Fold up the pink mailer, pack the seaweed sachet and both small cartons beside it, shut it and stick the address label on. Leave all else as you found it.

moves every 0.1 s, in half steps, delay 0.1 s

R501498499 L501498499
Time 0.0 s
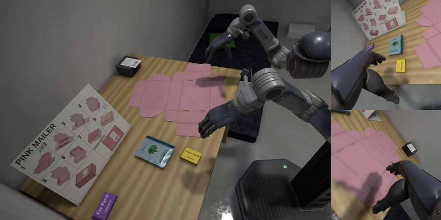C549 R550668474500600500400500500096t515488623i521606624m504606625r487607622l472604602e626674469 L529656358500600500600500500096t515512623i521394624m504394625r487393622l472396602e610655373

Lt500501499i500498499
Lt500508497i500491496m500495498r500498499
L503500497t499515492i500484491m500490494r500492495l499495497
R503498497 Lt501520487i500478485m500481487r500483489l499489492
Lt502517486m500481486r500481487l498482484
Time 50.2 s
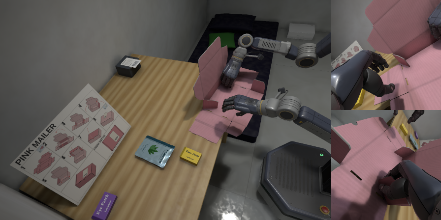C549 R564706464481598508453498412000t520540623i520553626m505545622r489545619l474547609e654672465 L554686401462588527572547449046t515484624i521423625m504422625r488422621l473420609e652684336

L515506457506536504500
L515506459506536504500
L514504460507536506500
L514508460507536506500
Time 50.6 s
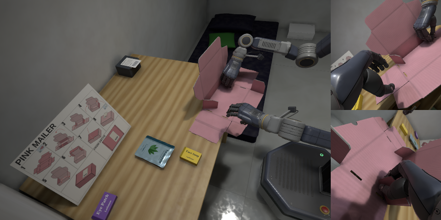C549 R564706464481598508453498412000t520540623i520553626m505545622r489545619l474547609e654672465 L558687392467585541555552435046t515484624i521423625m504422625r488422621l473420609e656684335

L513524462506536504500
L511542463503536503500
L511550463503536501500
L510548466504534500500
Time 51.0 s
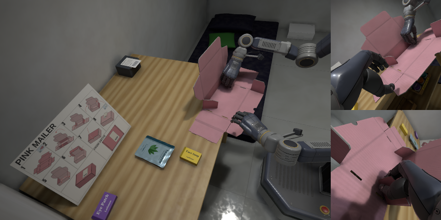C549 R564706464481598508453498412000t520540623i520553626m505545622r489545619l474547609e654672465 L561692383476582552533557425046t515484624i521423625m504422625r488422621l473420609e652685340

L507530480504522498500
hold
hold
hold
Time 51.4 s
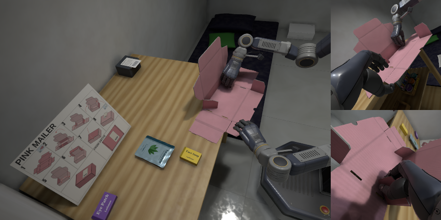C549 R564706464481598508453498412000t520540623i520553626m505545622r489545619l474547609e654672465 L563698378485580558520559422046t515484624i521423625m504422625r488422621l473420609e645685344

hold
L498502501
L480486510490498498500t500497500i500501500m500501500r500501500l500501500
L451458529475494493500t500492499i500503500m500502500
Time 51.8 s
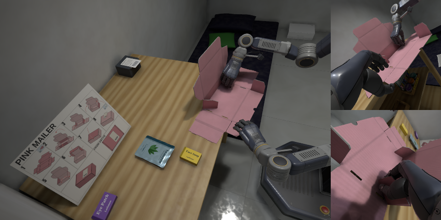C549 R564706464481598508453498412000t520540623i520553626m505545622r489545619l474547609e654672465 L563698379486581556521558421046t515484624i521423625m504422625r488422621l473420609e645685344

L435450538469486489500t500497500i500501500m500501500e429490542
L433466532470476484500t500502500
L436484529472470484500
L436494524473466483500
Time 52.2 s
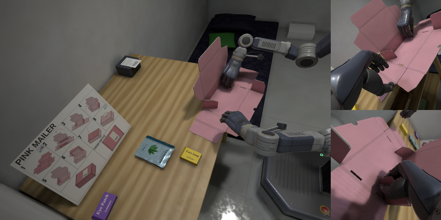C549 R564706464481598508453498412000t520540623i520553626m505545622r489545619l474547609e654672465 L549690385489593535537537415042t515481624i521424625m504424625r488423621l472421609e632683352

L438500523473466481500
L436502524473466481500
L437502526473466483500
L438502523473466483500
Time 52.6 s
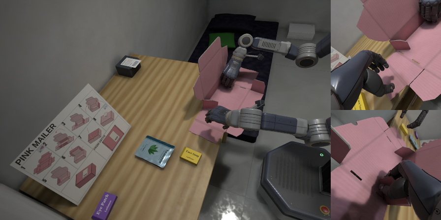C549 R564706464481598508453498412000t520540623i520553626m505545622r489545619l474547609e654672465 L536690390497599513562512422044t515483624i521424625m504424625r488423621l472421609e620678359

L438504523475466482500
L436504524475466482500
L434514529479472487500
L430534540489486494500
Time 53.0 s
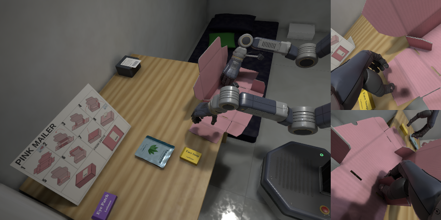C549 R564706464481598508453498412000t520540623i520553626m505545622r489545619l474547609e654672465 L522690394510599495580489441044t515483624i521424625m504424625r488423621l472421609e607668368

R511538491502506495500 L435550542
R511530491504522500500 L447556535498500501500
R511524491503526501500 L468556522
L490554506
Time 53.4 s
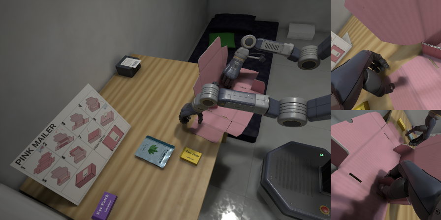C549 R564706464480597512443498418000t520540623i520553626m505547622r489545619l474547609e656674463 L509700403512599491582485444044t515483624i521424625m504424625r488423621l472421609e597659371

L507542495
R510524492500500496500 L515522489
L517508489
L519508488
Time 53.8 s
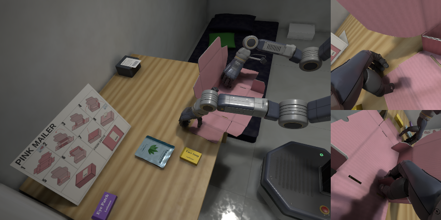C549 R564706464480597513440498420000t519540623i521553626m505547623r489545619l474547609e658675462 L510706402511599492582487444044t515483624i521424625m504424625r488423621l472421609e598660370

R510524494498496496500 L522508485499498498500
R512524497498490494500 L526508480499492498500i499500501
R513524499500488494500 L532508478499488498500
R513524501500488494500 L533508475499488498500
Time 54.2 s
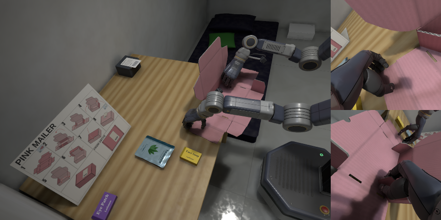C549 R564706464479597511444498417000t519541623i521554626m505547623r489545619l474547609e658675462 L514706399511599493584487448045t515483624i521422625m504423625r488423621l472421609e602664369

R513524505500486494500 L533510475498490496500i500502500
R510524509500486494500 L531510476498488496500i500503500m500501500e528518499
R511522511500488494500 L529510477498488496500
R510522513500488496500 L531510476498488496500m500502500
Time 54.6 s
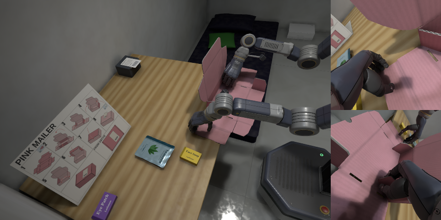C549 R565706465479597509452498412000t520541623i521554626m505548623r489545619l474547609e656674464 L520706394511599495589488455045t515483624i521423626m504423625r488423621l472421609e609670368

R507522512500490496500 L525510481498490496500
L512510488i500502499
hold
hold
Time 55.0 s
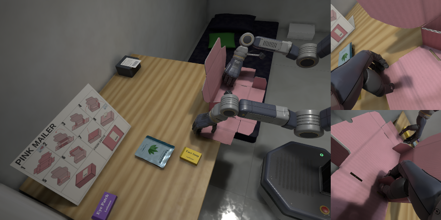C549 R566706465479597508457498410000t520542623i521554626m505548623r489545619l474547609e655672466 L524706392511599495591488460044t515483624i521425625m505424625r488423621l472421609e613672367

L505508496m499501501
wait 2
R504528505500504494500 L502488499t500501500i500499500m499500500r500499500l500499500
R504534505499506492500 L502466499499500498500i500498500
R505538502499506492500 L514462498507508506500m499500500
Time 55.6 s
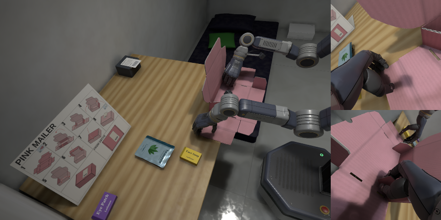C549 R566706465479598508456498410000t520542623i521554626m505548623r489545619l475547609e655672466 L524705391512599495591487460044t515483624i521425625m504423626r488423621l472421609e613672367

R505542502498506490500 L531474496512518512500m500499500
R505544502 L542482491515522515500m501499500
L547484489516524517500
L548486491517526519500
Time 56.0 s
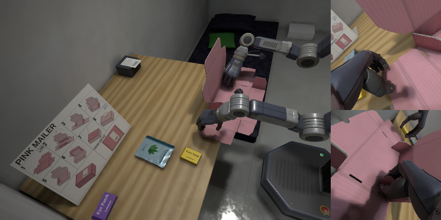C549 R566706465481598507454498411000t520541623i521554626m505548623r489545619l476547609e655672465 L530698390503600502586498450046t515484624i521423625m503423625r488422621l472420609e619676363

L546488492518526518500
L546488490518524518500
L546488490518524518500
L546488490518524518500
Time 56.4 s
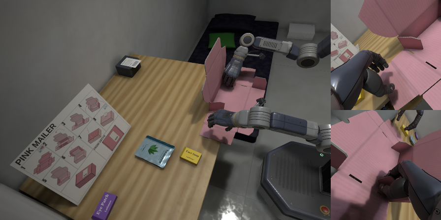C549 R566706465480598507454498411000t520541623i521553626m505548623r489545619l476547609e655672465 L541694388489598516574519435046t515484624i521423625m504422625r488422621l472420609e631682354

L546488490518524518500
L546488490518526518500
L544488491518526516500
L544498491517526515500
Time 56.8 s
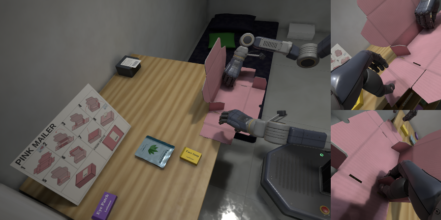C549 R566706465480598507454498411000t520541623i521553626m505548623r489545619l476547609e655672465 L551690386479592533556539427046t515484624i521423625m504422625r488422621l472420609e643685345

L542510491516528513500
L537528491515532509500
L534542493513532505500
L529552497512528504500
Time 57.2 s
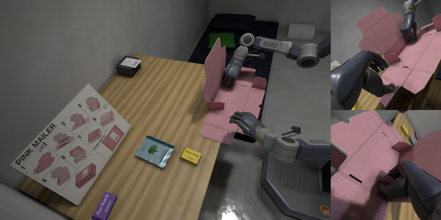C549 R566706465480598508454498411000t520541623i521553626m505548623r489545619l476547609e655672465 L561692384478585548534553422046t515484624i521423625m504422625r488422621l472420609e650685341

L520560502510524502500
L511564517
L503558533499504498500
L504532550
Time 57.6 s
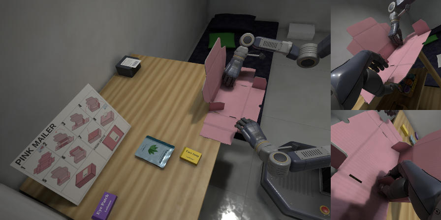C549 R566706465481598508454498411000t520541623i521553626m505548623r489545619l477547609e655672465 L567704385485580558520560422046t515484624i521423625m504422625r488422621l472420609e651685341

L505496559
L503464544
L500442526
L506438530
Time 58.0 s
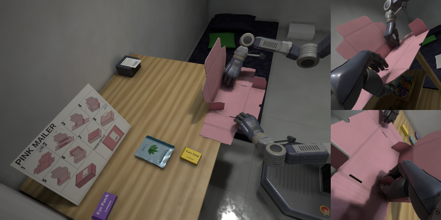C549 R566706465480598508454498411000t520541623i521553626m505548623r489545619l476547609e655672465 L568704394486581557520559422047t515485624i521423625m504422625r488422621l472420609e652684339

L516448543t500498501
L526470552500500500500
L535492559
L535516559t501496500
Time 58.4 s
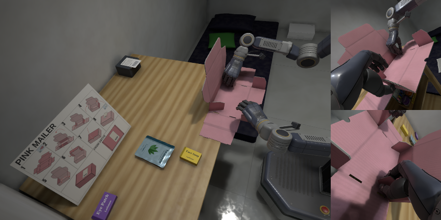C549 R566706465481598507454498411000t520541623i521553626m505548623r489545619l477547609e655672465 L571694401486581557520559421048t514486625i521423625m504422625r488422621l472420609e653684338

L530532557
L521548550t502497499
L512556540t502498499
L503540523
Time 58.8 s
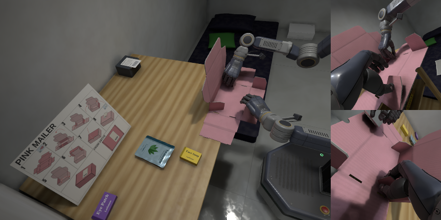C549 R566706465480598508454498411000t520541623i521553626m505548623r489545619l476547609e655672465 L579699415486581557519559421044t514482625i521423625m504422625r488422621l472420609e656684333

L506514508t502502500
L536488509
L570472517t502504501
L585488528t501505501e533480439
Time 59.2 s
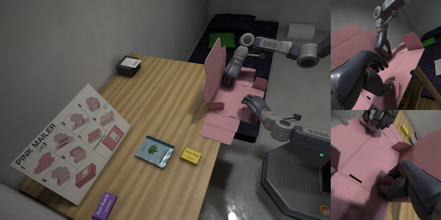C549 R566706465481598507454498411000t520541623i521553626m505548623r489545619l477547609e655672465 L584702418486581557520559421042t515480624i521423625m504422625r488422621l472420609e658683330

L579516539
L550546548t499501500
L517562556
L481540558
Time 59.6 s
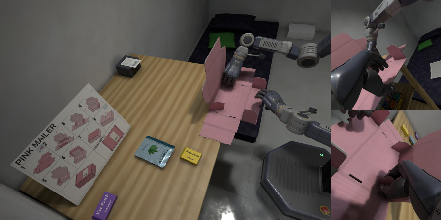C549 R566706465481598508454498411000t520541623i521554626m505548623r489545619l476547609e655672465 L600704425486581557520559422047t516484625i521423625m504422625r488422621l472420609e663680321

L459508554
L463482537
L476464521
L478448515t497495500
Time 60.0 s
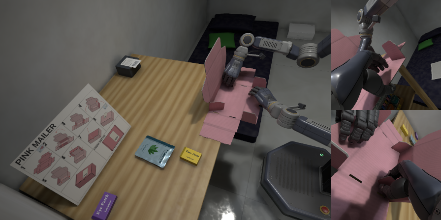C549 R566706465480598507454498411000t520541623i521554626m505548623r489545619l476547609e655672465 L595708436486581557520559421051t518489624i521423625m504422625r488422621l472420609e655683329

L472444516t495491500
L463446520t493487500
L453454524t493485500
L446466527t493484499
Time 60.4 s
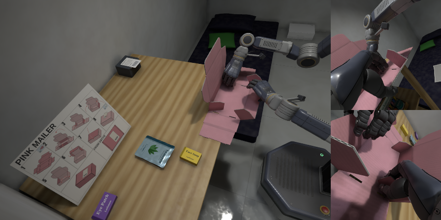C549 R566706465481598508453498412000t520541623i521554626m505548623r489545619l476547609e655672465 L591696438486581557520559421055t519492624i521423625m504422625r488422621l472420609e652684333

L446478527t494487499
L462488518t494487499
hold
Lt496489498
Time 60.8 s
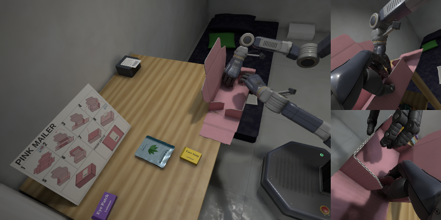C549 R566706465481598507453497412000t520541623i521554626m505548623r489545619l476547609e655672465 L583691443486581557520558421047t514484625i521423625m504422625r488422621l472420609e645685342

hold
R507544501501500493500 L491498499
R509544501507500506500 L484498487
R511544500514500518500 L478498472t496490498
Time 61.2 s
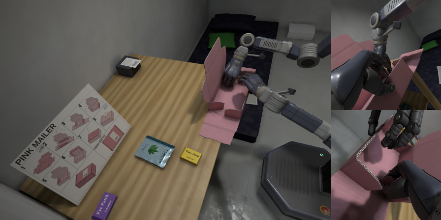C549 R566706465479597508453497412000t520541623i521554626m505548623r489545619l475547609e655672465 L582691442486581557520558421045t515482624i521423625m504422625r488422621l472420609e645685342

R513544499517502525500 L474498463t495493498
R513546499518502527500 L473500461
R513546499518500527500 L471502462t494499499
R512546497520500526500 L475502465t494501500
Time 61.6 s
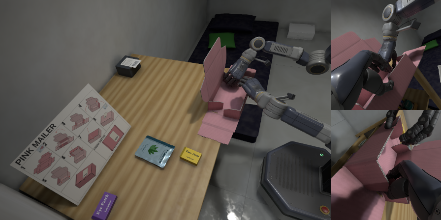C549 R566706465457588519453496412000t519541623i521554626m505549624r489545619l473547609e665679459 L578691435486581557520559422038t516476623i521423625m504422625r488422621l472420609e647685341

R513548495518500527500 L485502478t496503501
R512550493517500532500 Lt498504501
R512554493519500535500 Lt498504501
R510558494518500534500 Lt499503500
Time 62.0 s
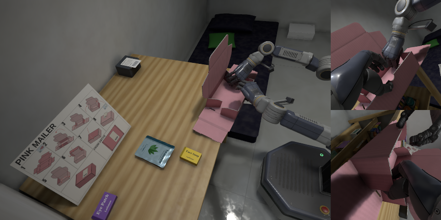C549 R567704466439574530453498412000t520542623i520554626m505548624r489545619l473547609e675683451 L576691430486581557520559422043t512481624i521423625m504422625r488422621l472420609e647685340

R507562495511500521500 Lt499502500
R493506505499500498500 L493504505t500500499
R492506506496500495500
R492508501 Lt500499500
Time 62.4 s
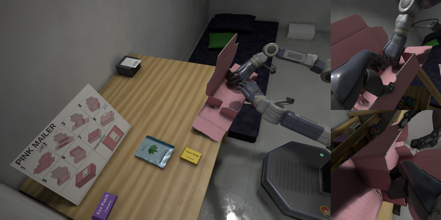C549 R567702466437570534453499412000t521542623i521554626m505549624r489545619l473547609e679684447 L576691430486581557520559422047t513485624i521423625m504422625r488422621l472420609e647685340

Lt501499500
R503510497503500507500
Lt502499500
Lt501499500
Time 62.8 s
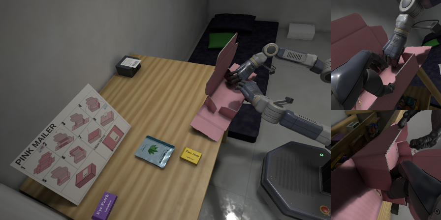C549 R567702466435567534452498412000t521542623i521554626m505549624r489545619l473547609e679684447 L576691431486581557520559422046t514484624i521423625m504422625r488422621l472420609e647685340

R499514498501500502500
R499516498496502495500 Lt501499500
R497520499489504489500
R497524499488504486500 L498500501
R499528498487504484500 L494500502
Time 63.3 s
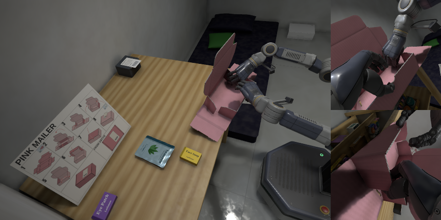C549 R566703467438572532451497413000t521542623i521554626m505549624r489545619l473547609e677683449 L575691431486581557520559422046t515484624i521423625m504422625r488422621l472420609e647685340

R499530498485504485500 L492498501
R501532497485506485500 L490498502t499500500
R503534497488506486500 L491498504
R504536494486504486500 L493498503
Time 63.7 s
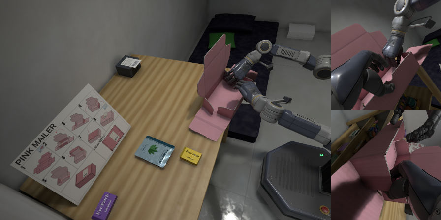C549 R566705467449582526447494415000t520542623i521554626m505549624r489545619l473547609e672682453 L574691431486581557520559422046t515484624i521423625m504422625r488422621l472420609e646685342

R504538494486502486500 L493498503
R506540493485502489500 L492498501
R507542497482502499500
R510542498480502508500
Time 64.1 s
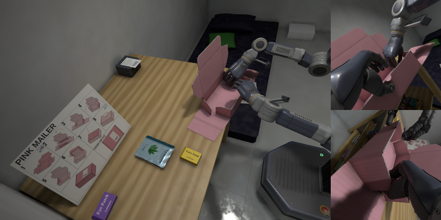C549 R565706468457588519445492417000t520542623i520554626m505549624r489545619l473547609e668680457 L572690432486581557520559422046t515484624i521423625m504422625r488422621l472420609e644685343

R510544498477504512500
R510544498477504512500
R507544495484502509500
R506546493
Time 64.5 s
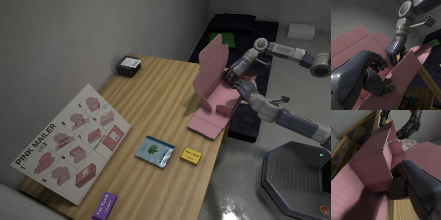C549 R566706468450586507444474421000t519542622i521555626m505551624r488548620l473547609e670681455 L572690432486581557520559422046t515484624i521423625m504422625r488422621l472420609e644685343

hold
hold
R504544490503500497500 L490470472497516499500t500498500m500501500r500501500l500501500
R504542488512500493500 L482442440493530499500t501493499i500503500m500502499
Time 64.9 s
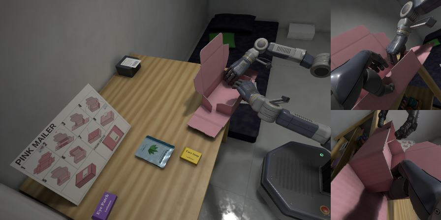C549 R566706468449586506444472422000t519543622i521555626m505551624r488548620l473548609e670681455 L572690432486581557520559422046t515484624i521423625m504422625r488422621l472420609e644685343

R504538488516502491500 L459450433488516496500t500497500i500501500m500501500
R504534488514502492500 L437472437482496494500t500501500
R504532490514502492500 L422484443481482495500
R504530490516502491500 L413490447479476496500
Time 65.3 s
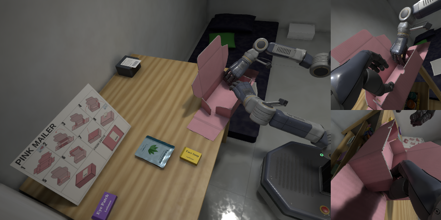C549 R566706468456588516442486420000t519543622i521555626m505551624r488547620l473547609e669681455 L564681418493586551513552415041t515480624i521424625m504424625r488423621l472421609e633683350

R505530491511500495500 L411494448479474496500
L415496451478472494500
L425502466476468490500
L437510483475466487500
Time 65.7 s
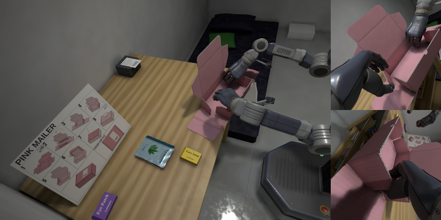C549 R566706468459588522441493419000t519542622i521554626m505550624r488546620l473547609e669681455 L544680406489593535532537413043t515482624i521424625m504423625r488423621l472421609e621679354

L442516491473466483500
L444518495473466483500
L444520495475466482500
L444520495475464482500
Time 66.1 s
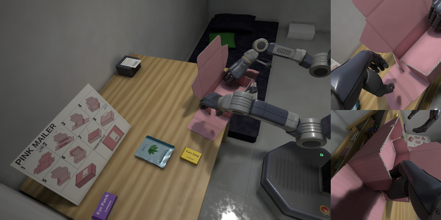C549 R566706468459588522441493419000t519542622i521554626m505550624r488546620l473547609e669681455 L531683402495599514558514419043t515482624i521424625m504423625r488423621l472421609e611674359

L444520495475464482500
L444524500476468484500
L439538515483478490500
L439552532491490495500
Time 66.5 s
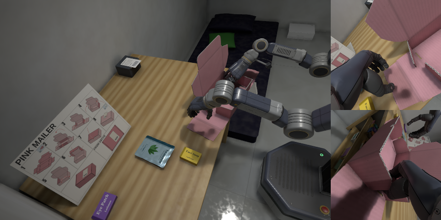C549 R566706468459588522441493419000t519542622i521554626m505550624r488546620l473547609e669681455 L519688400509600495577490437043t515482624i521424625m504423625r488423621l472421609e600665364

L449558534497496499500
L462560529
L483558516
L500550504
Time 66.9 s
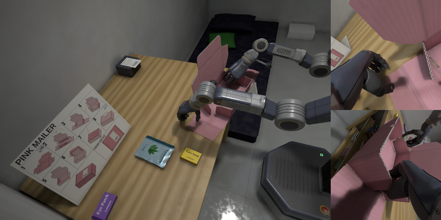C549 R566706468459588522441493419000t519542622i521554626m505550624r488546620l473547609e669681455 L507700406512599492580485442043t515482624i521424625m504423625r488423621l472421609e592656367

L511532495
L516512491
L517506489
L519506488
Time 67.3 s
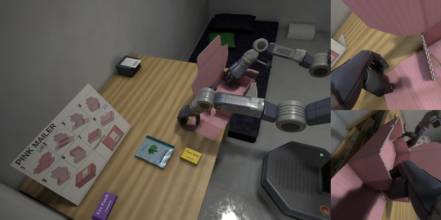C549 R566706468459588522441493419000t519542622i521554626m505550624r488546620l473547609e669681455 L508706406511599492580487442044t515482624i521424625m504424625r488423621l472421609e594658366

R508532492503496497500 L522506486499496498500i500500501
R508532494503492497500 L525506483499492498500
R508532494502490499500 L527506482499492498500
R508530494502490499500 L529508481499492498500i500502500
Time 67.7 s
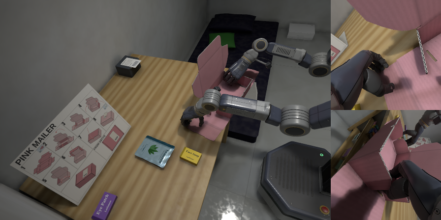C549 R566706467458588521444493418000t520542622i520554626m505550624r488546620l473547609e668680456 L512706403510599493582487444045t515482624i521422626m504422625r488423621l472421609e598663364

R509530496501490497500 L531508481498490496500m500503500
R507530497503490497500 L531508481498490496500i500503500
R507530497503490497500 L532508483498492496500
R507530497502490499500 L532508483498492496500i500503499m500504499
